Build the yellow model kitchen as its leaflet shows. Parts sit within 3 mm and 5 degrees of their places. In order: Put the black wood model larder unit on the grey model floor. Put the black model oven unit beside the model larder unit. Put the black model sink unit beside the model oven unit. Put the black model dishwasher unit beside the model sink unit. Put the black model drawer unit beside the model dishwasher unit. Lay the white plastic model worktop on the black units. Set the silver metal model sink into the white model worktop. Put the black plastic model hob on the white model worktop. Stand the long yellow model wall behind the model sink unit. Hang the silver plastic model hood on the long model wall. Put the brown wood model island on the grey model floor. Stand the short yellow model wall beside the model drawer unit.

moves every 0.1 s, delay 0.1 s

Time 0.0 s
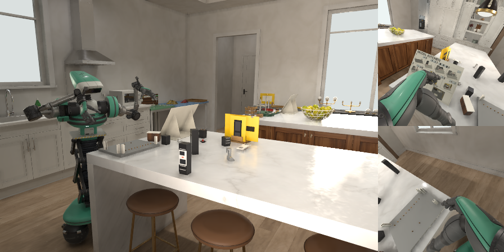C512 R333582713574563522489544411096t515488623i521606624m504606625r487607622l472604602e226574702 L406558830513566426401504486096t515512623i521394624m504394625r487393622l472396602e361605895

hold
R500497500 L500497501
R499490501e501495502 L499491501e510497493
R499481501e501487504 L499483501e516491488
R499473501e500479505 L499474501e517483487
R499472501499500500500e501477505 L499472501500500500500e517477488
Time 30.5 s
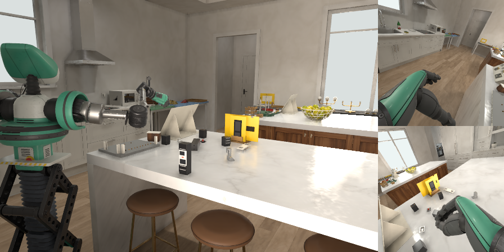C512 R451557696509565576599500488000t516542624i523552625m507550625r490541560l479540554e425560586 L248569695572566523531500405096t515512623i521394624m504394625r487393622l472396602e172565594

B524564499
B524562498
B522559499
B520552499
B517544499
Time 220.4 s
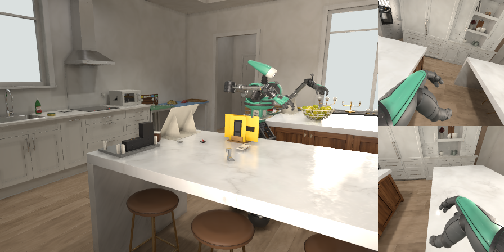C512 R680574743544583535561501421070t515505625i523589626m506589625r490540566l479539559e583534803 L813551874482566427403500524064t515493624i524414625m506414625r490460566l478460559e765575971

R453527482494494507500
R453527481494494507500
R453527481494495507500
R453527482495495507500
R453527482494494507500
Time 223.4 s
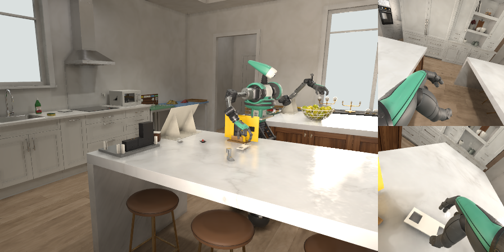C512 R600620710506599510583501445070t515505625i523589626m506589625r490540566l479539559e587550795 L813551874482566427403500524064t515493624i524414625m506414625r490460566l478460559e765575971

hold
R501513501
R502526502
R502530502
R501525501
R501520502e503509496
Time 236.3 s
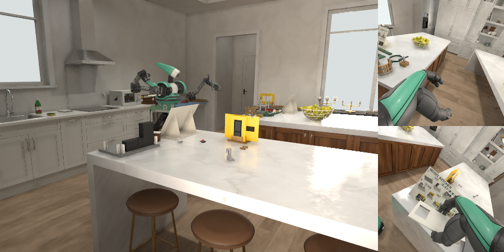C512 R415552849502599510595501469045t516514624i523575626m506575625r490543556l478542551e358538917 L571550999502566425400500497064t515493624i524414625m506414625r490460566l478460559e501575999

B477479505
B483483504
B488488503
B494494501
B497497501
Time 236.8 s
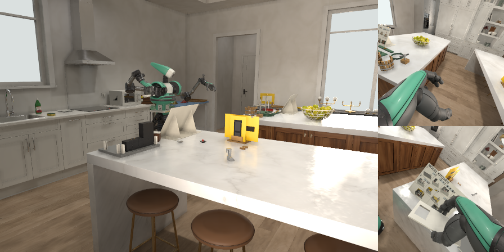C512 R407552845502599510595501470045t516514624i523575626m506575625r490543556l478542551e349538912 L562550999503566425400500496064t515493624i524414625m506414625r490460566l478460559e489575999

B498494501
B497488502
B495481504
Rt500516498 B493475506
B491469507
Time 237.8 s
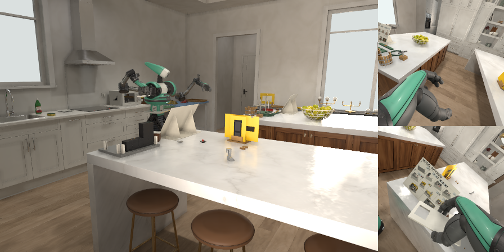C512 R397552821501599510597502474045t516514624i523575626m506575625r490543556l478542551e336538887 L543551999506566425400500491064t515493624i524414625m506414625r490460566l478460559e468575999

B486452510
B487452510
B487453510
B488454511
B488456510
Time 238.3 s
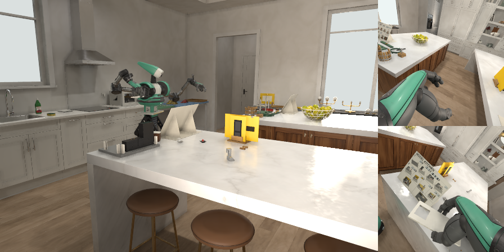C512 R389552801501599510597501477045t516514624i523575626m506575625r490543556l478542551e325538863 L529551996509566425401500488064t515493624i524414625m506414625r490460566l478460559e449575999

B489459509
B490464508
B491469507
B492474506
B494479505
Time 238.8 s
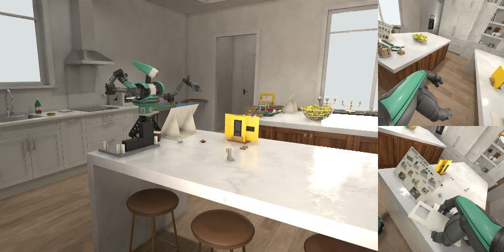C512 R383552784501599511598501480045t516514624i523575626m506575625r490543556l478542551e318538846 L517550983511566426401500485064t515493624i524414625m506414625r490460566l478460559e436575999

B496485503
B498492502
Rt499516498 B499496501
B499495501
B497490502
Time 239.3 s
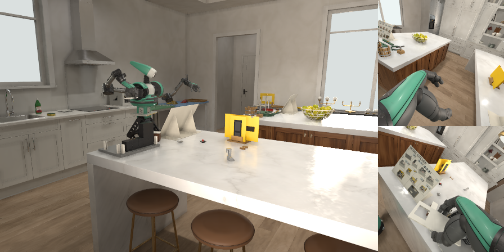C512 R383552782501599510598501481045t514514624i523574626m506575625r490543556l478542551e316538841 L515551982511566426401500485064t515493624i524414625m506414625r490460566l478460559e433575999

B495484504
B493478505
B492472506
B491468507
Rt502516498 B490464508
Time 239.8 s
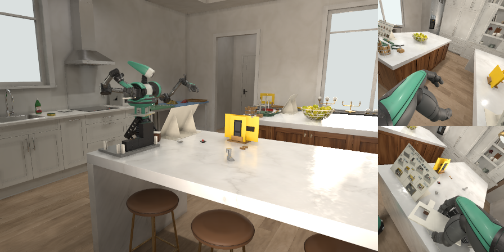C512 R379552771500599510598501483045t514514624i523574626m506575625r490543556l478542551e311538829 L508551973513566426401500483064t515493624i524414625m506414625r490460566l478460559e424575999

B488460509
B487457510
B487455511
B486453511
B486451511
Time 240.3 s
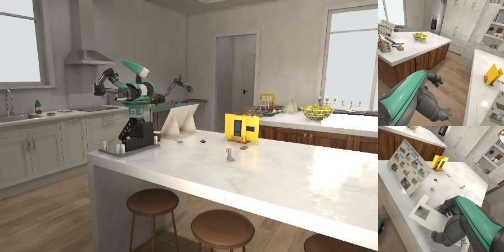C512 R373552751500599510599501486045t515514624i523574626m506575625r490543556l478542551e303538807 L495551958515566426402500479064t515493624i524414625m506414625r490460566l478460559e409575999

B486451511
B486452511
B486453510
B487455510
B488458509
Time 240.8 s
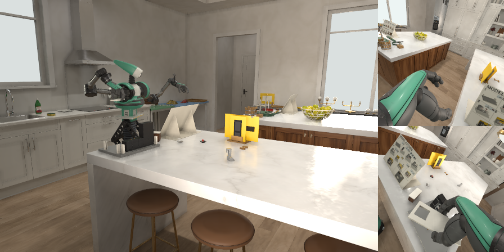C512 R367552729500599510599501490045t515514624i523574626m506575625r490543556l478542551e295538783 L481551940518566427403500476064t515493624i524414625m506414625r490460566l478460559e393575999

B489461509
B490465508
B491470507
B492475506
B494480505
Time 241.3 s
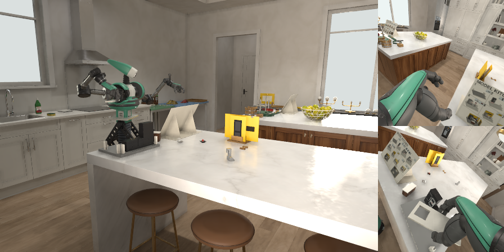C512 R364552713499599511600501492045t515514624i523574626m506575625r490543556l478542551e290538765 L472550927520566428404500473064t515493624i524414625m506414625r490460566l478460559e381575989

B496486503
B498492501
hold
hold
hold
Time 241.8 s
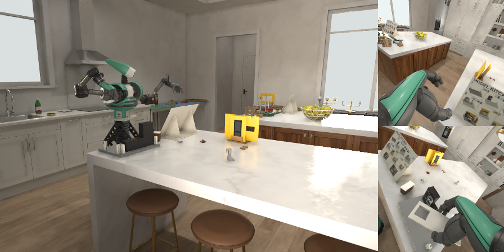C512 R363552710499599511600501493045t515514624i523574626m506575625r490543556l478542551e289538761 L470551925521566428404500472064t515493624i524414625m506414625r490460566l478460559e379575985

hold
hold
hold
hold
Rt503516498m500492497
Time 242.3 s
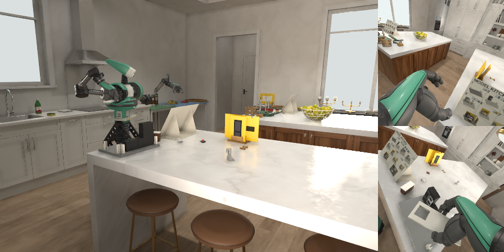C512 R363552710499599510600501493045t515514624i523574626m506575625r490543556l478542551e289538761 L470551925521566428404500473064t515493624i524414625m506414625r490460566l478460559e379575985

hold
hold
R502488499500501500500
R505481497500502500500t499516498m500494498
R514498491500506500500
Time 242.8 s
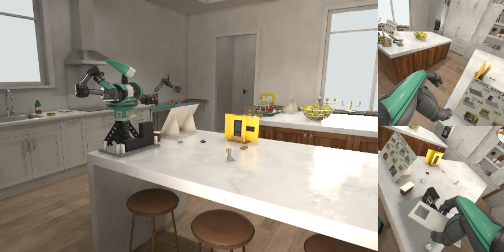C512 R364548710499599510600501492045t517514625i523574626m506574624r490543556l478542551e291537760 L470551925521566428404500473064t515493624i524414625m506414625r490460566l478460559e379575985

R523524486500510500500
R528541483500512500500
R528544482500513500500
R527544481500513500500
R528544482499513500500
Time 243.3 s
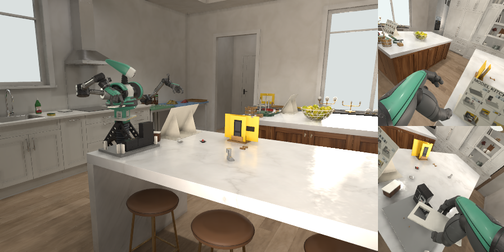C512 R378568701501599511595502470045t515514625i523574626m506574624r490543556l478542551e294538757 L470551925521566428404500473064t515493624i524414625m506414625r490460566l478460559e379575985

R528544482499513500500
R528544482499513499500
R528544482499513499500
R528545482499513500500
R528545483499512500500
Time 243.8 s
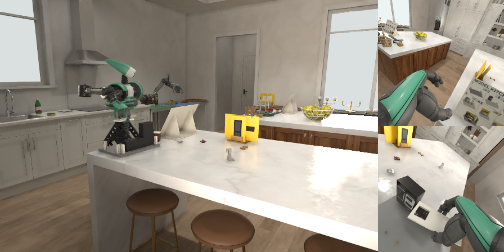C512 R391588693504599510588502452045t515514625i523574626m506574624r490543556l478542551e302538750 L470551925521566428404500473064t515493624i524414625m506414625r490460566l478460559e379575985

R527544484499512500500
R522542489499509500500
R515539495499506499500
R509532500500503499500
R504525503
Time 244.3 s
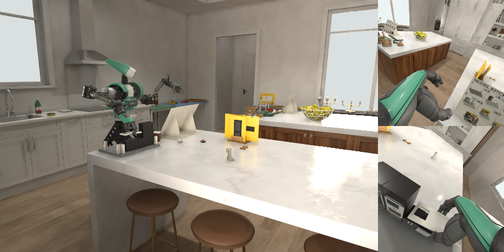C512 R401608688506599510580501440045t515514625i523574626m506574624r490543556l478542551e312540745 L470551925521566428404500473064t515493624i524414625m506414625r490460566l478460559e379575985

R502514503
hold
hold
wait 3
R500499499
Rt502516498
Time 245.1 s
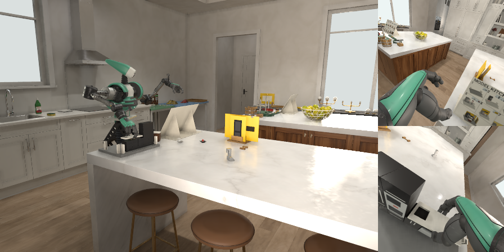C512 R402612689506599510580501440045t515514625i523574626m506574624r490543556l478542551e312540745 L470551925521566428404500473064t515493624i524414625m506414625r490460566l478460559e379575985

hold
hold
hold
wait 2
R501501502501500499500
R503503504503500497500
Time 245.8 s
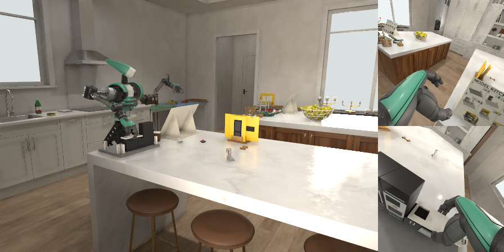C512 R402612689506599510580501440045t516514625i523574626m506574624r490543556l478542551e313541744 L470551925521566428404500473064t515493624i524414625m506414625r490460566l478460559e379575985

R503504503
R501504501502500499500
R500505500
R500506500t500517498m500493499
R500506500
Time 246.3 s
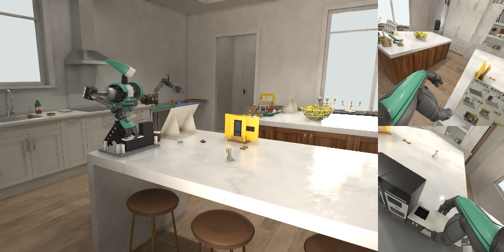C512 R403615690508599513580501440045t516514625i523574626m506574624r490543556l478542551e313542744 L470551925521566428404500473064t515493624i524414625m506414625r490460566l478460559e379575985

R500505500
hold
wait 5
Rt500508499i500496499m500496499
R499500500t500499500i500499500m500499500
Ri500501500m500501500
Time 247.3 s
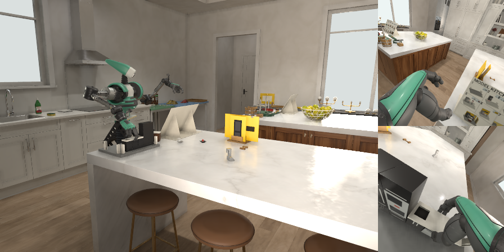C512 R403616690508599513580501440047t515513625i523575626m506575625r490543556l478542551e314542744 L470551925521566428404500473064t515493624i524414625m506414625r490460566l478460559e379575985

Rt500499500i500502500m500502500
Rt500499500i500503500m500503500
R500498500t500498500i500503500m500503500
R500490499t500493500i500510500m500508500r500498503l500499503
R499480499i500510500m500509501r500497504
R499470498t500496500r500498507l501498506
